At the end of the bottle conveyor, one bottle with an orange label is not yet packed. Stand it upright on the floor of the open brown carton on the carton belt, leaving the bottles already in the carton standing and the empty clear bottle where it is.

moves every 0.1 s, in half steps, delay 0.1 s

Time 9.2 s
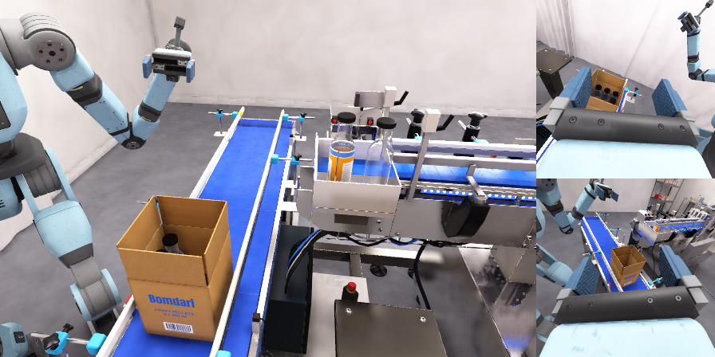C532 R366541330560507580576464446094e269607314 L436555459507507400401487493094e374630527

hold
L515500483502494502500
L537500458506486506500
L556500439511478509500
L568500432513472511500
L570498436515470511500
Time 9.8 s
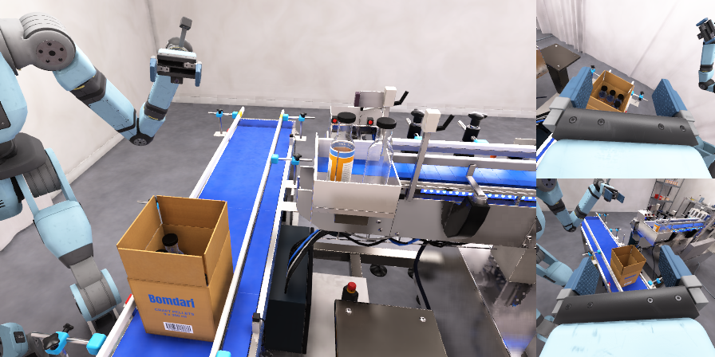C532 R366541330560507580576464446094e269607314 L445555448518514403404482480094e381627529

L570498444515468513500
L569500450515468513500
L567500454513468511500
L569500460513468511500
L568500466515468513500
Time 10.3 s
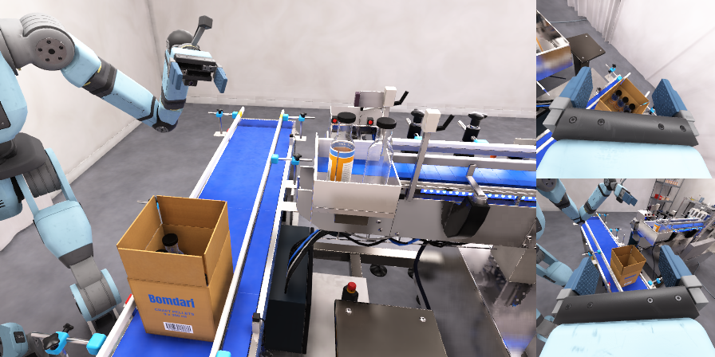C532 R366541330560507579576464446094e269607314 L464555434542530415416477450094e404615531

L568500470515466513500
L568498472515468513500
L568498476515468513500
L569500480515468513500
L571500484515468511500
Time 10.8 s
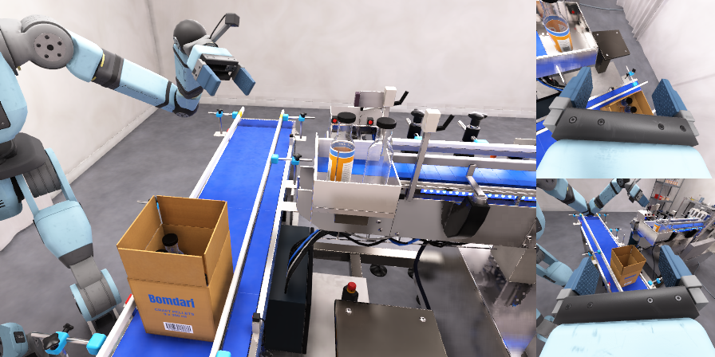C532 R366541330560507579576464446094e269607314 L483555426560548436438477425094e426599528

L573500488515468511500
L573498492515468513500
L574498496515468513500
L576498501515468513500e546438467
L580498503515468513500e541462450
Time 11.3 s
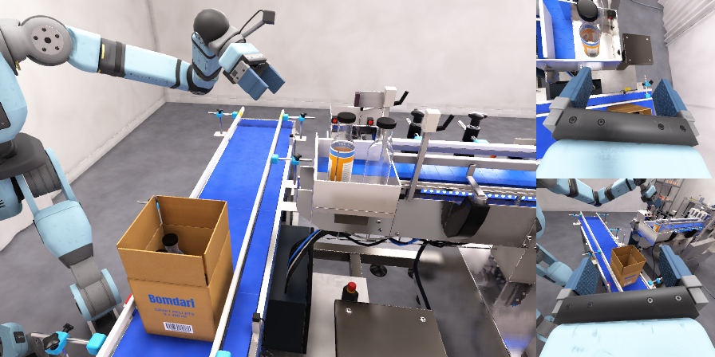C532 R366541330560507579576464446094e269607314 L503555423569563464466484407094e442577523

L584498507515470511500e538478436
L586498509513470513500e532494430
L585498513513470513500
L585498515513472511500e528476438
L575498517511478509500e523468455
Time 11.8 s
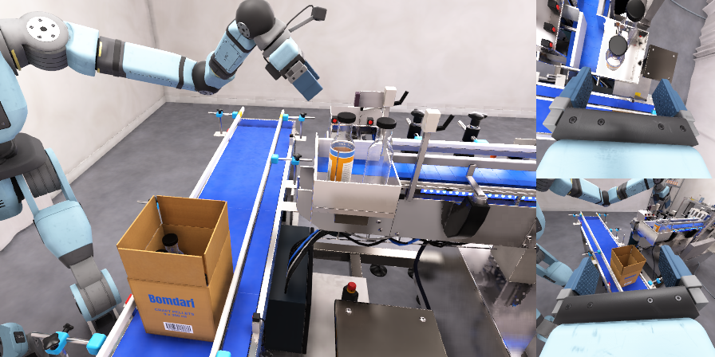C532 R366541330560507579576464446094e269607314 L527555426567574493496494400094e452571506

L559496516508484504500e518472465
L537498510506490502500e511480479
hold
hold
L500500500
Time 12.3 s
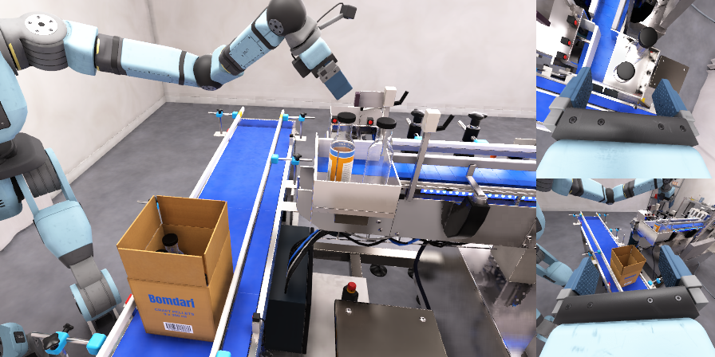C532 R366541330560507579576464446094e269607314 L538555428564577505507500400094e456565498

hold
hold
L516518499500500506500
L530538500499500512500
L536556498499500516500
L536564498497500518500
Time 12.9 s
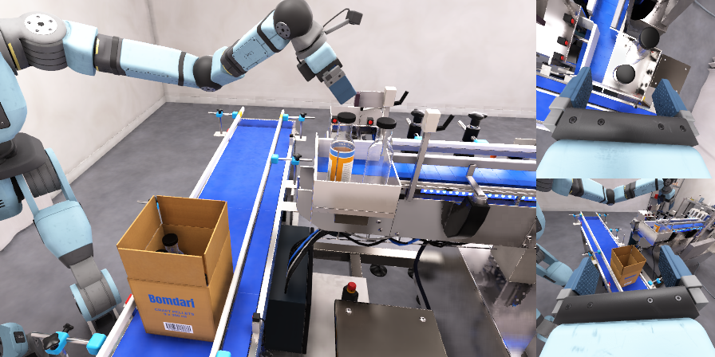C532 R366541330560507580576464446094e269607314 L541559428560580504507500400094e456566496

L524562497497500516500
L512552501499500512470
L506542500
L502530500
L500516500
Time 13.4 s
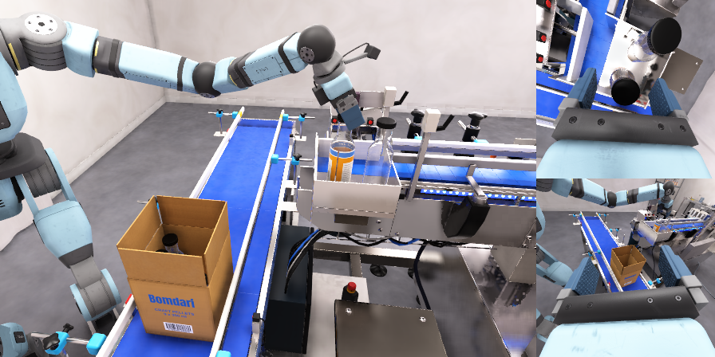C532 R366541330560507580576464446094e269607314 L547574428550587503507500400071e456569492

L500504500
hold
L500500500500500500460
L500500500500500500460
L500500500500500500460
L500500500500500500460
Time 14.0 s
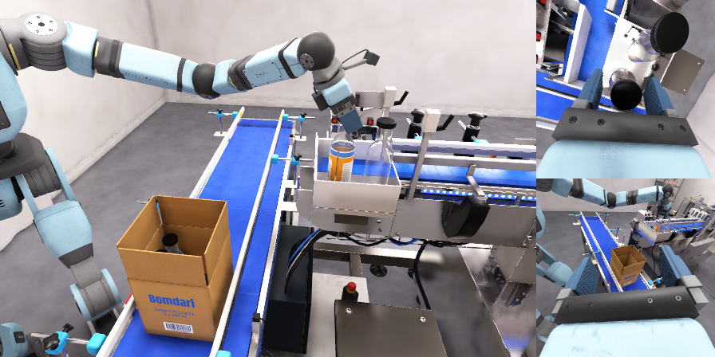C532 R366541330560507580576464446094e269607314 L547576428550586503507500400063e456570492

L500500500500500500460
hold
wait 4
L500474500
L500446500
L498422500500498500500
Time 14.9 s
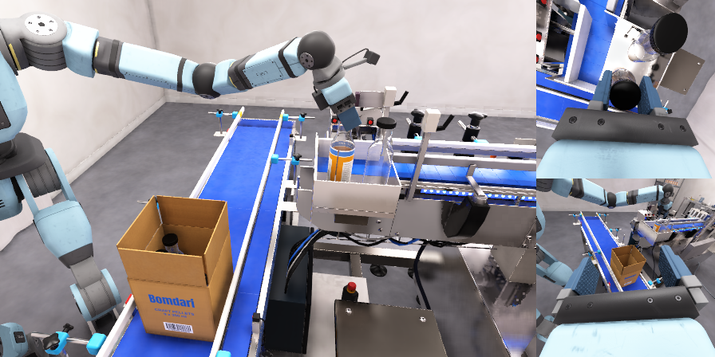C532 R366541330560507580576464446094e269607314 L547574428550586503507500400040e456569492

L496406500e515454485
L484402495500496500500e512444497
L464410492500494500500e510446507
L433442484500492500500e505460522
L409476478500492500500e498484532
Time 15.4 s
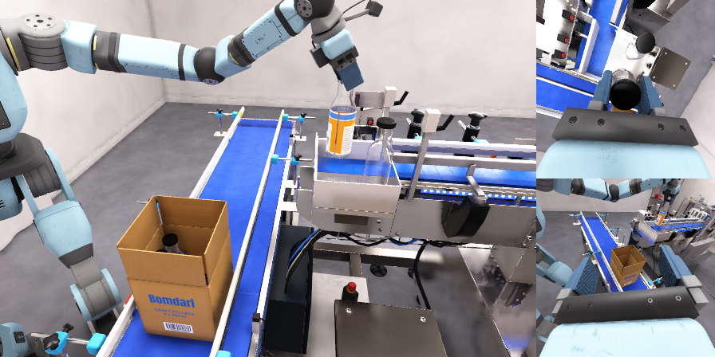C532 R366541330560507580576464446094e269607314 L543550427550586505510500400040e460557490

L399500474500492502500e494494536
L398516472500490502500e494494532
L397520474500490502500e495502524
L397520474500490502500e497496518
L398522472500488502500e499486512
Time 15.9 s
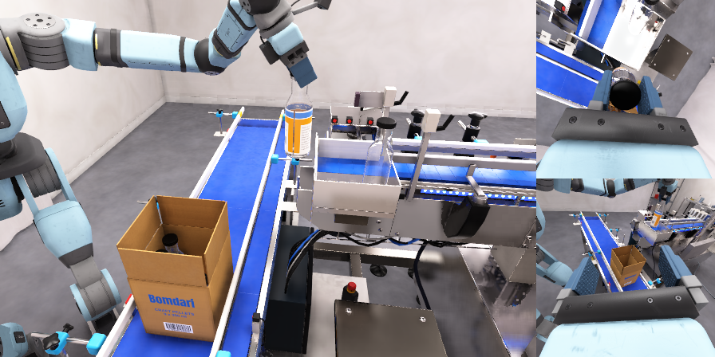C532 R366541330560507580576464446094e269607314 L516549420550586509518500402040e458554499

L398520472500488502500e502476508
L395522474500490502500e502472506
L397522474500490502500e502476500
L397524474500490502500e505468490
L398530472500490502500e507460488
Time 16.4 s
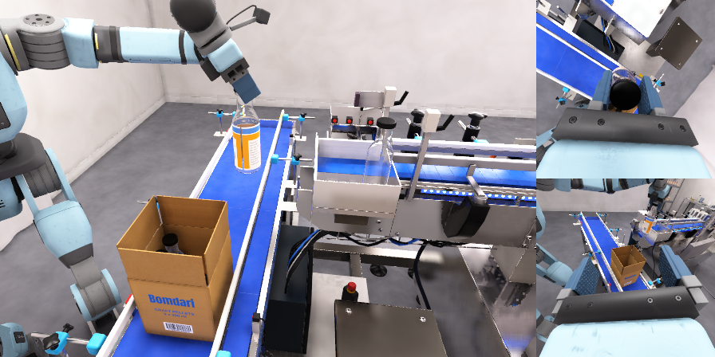C532 R366541330560507580576464446094e269607314 L487555413548586514529500404040e458548501

L402538472500490502500e507466480
L405544474500492502500e508472474
L419552479500494502500e508478472
Re500500500 L437558482500494502500e505480476
L459558487e503490484
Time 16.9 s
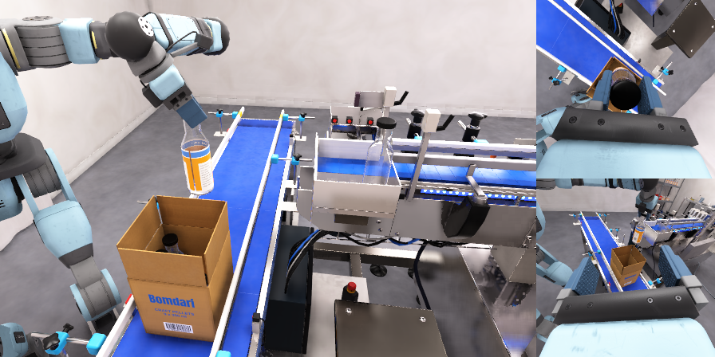C532 R366541330560507580576464446094e269607314 L462565407547586518536500407040e460540495

L478550495
L492528498
L498508500
hold
hold
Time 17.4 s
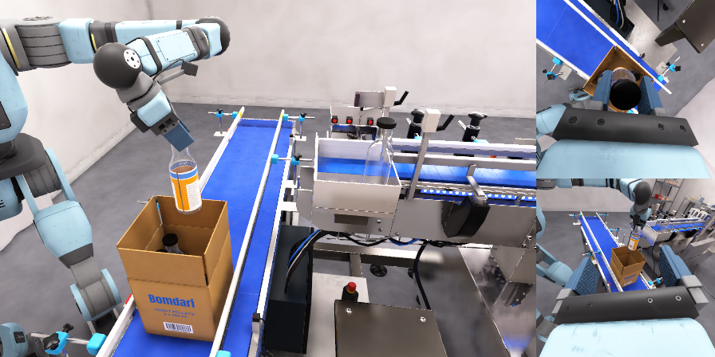C532 R366541330560507580576464446094e269607314 L456576405546587519538500407040e461539493

hold
L502528500
L502558500
L504580500
L502590500
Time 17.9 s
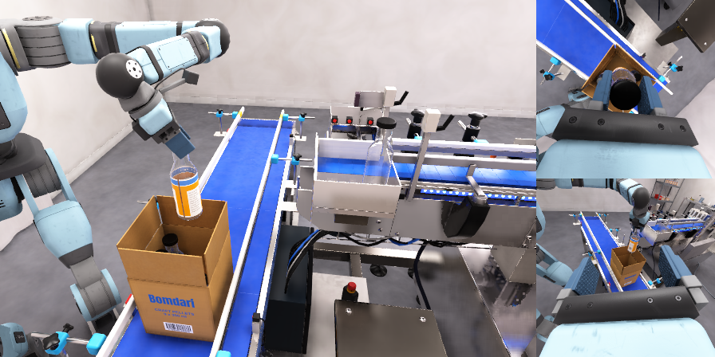C532 R366541330560507580576464446094e269607314 L456582405546587519538500407040e460542493

L500594502e498524494
L500596502e498526492
L500596500e499528488
L500598500
L498596500
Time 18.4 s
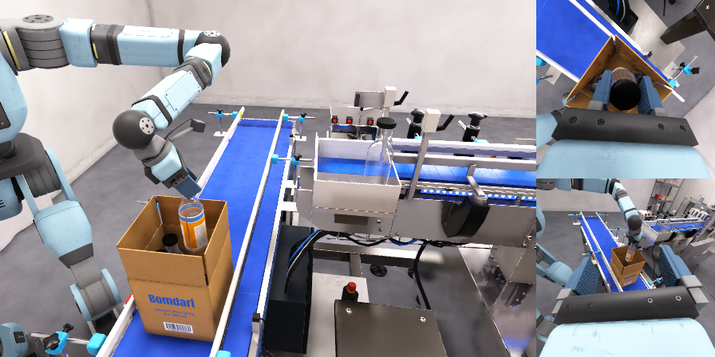C532 R366541330560507580576464446094e269607314 L456608405546587519538501407040e460549491

L498596500
L500594500
L500594500e497532480
L498592500e497528476
L500588500
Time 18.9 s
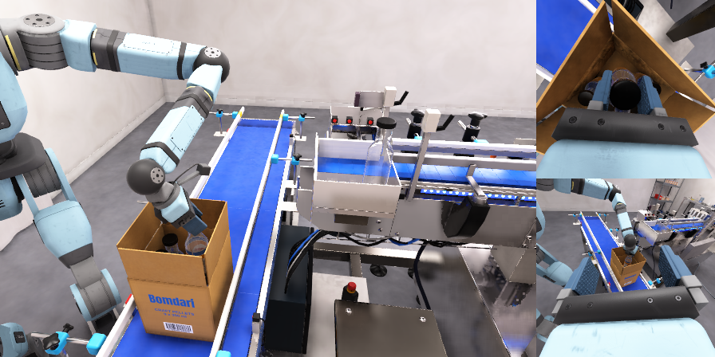C532 R366541330560507579576464446094e269607314 L456635405546587519538500407040e460559486

L500578500
L498568502
L498554500
L500542500
L500532500
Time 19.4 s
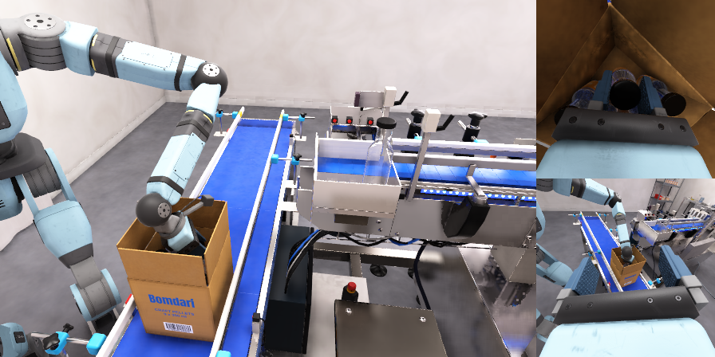C532 R366541330560507579576464446094e269607314 L456656405546587519538500407040e458568481

L500522500
L500510500
L500506500
hold
hold
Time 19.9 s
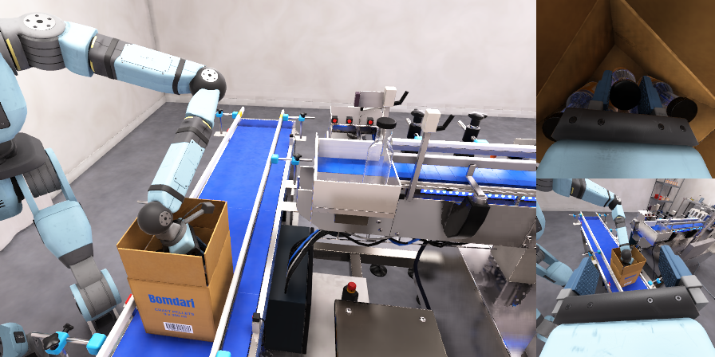C532 R365541330560507580576464446094e269607314 L456660405546587519538500407040e457570480

L500506500500500500518
hold
hold
hold
hold
L500498500
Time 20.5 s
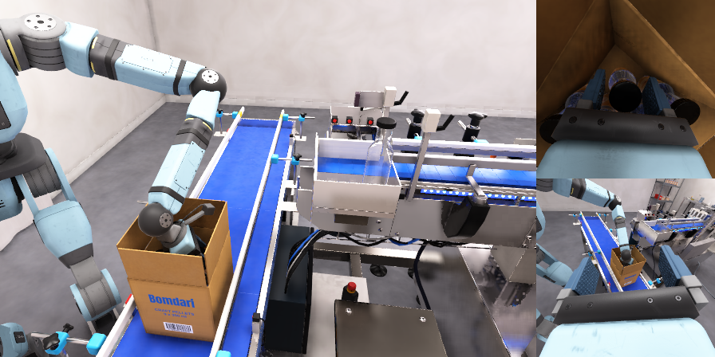C532 R366541330560507580576464446094e269607314 L456661405546587519538501407058e457570480

L500486500
L502466500e506478508
L502442500e507470512
L500422500e509464523
L498410500e509460525
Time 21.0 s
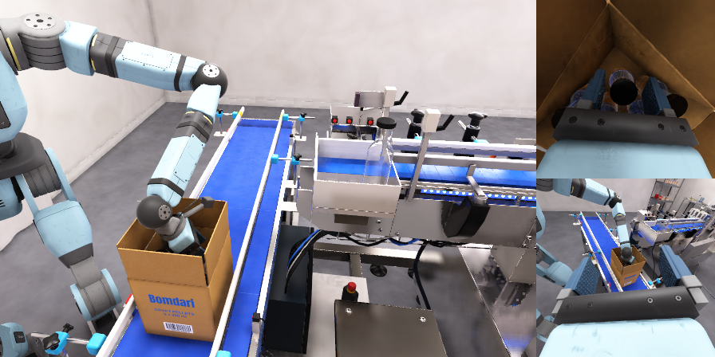C532 R366541330560507580576464446094e269607314 L456654405546587519538500407058e458566481

L500406500500500500500
L502404500
L502404500
L500404502502504496500
L498404502502510492500e503462516
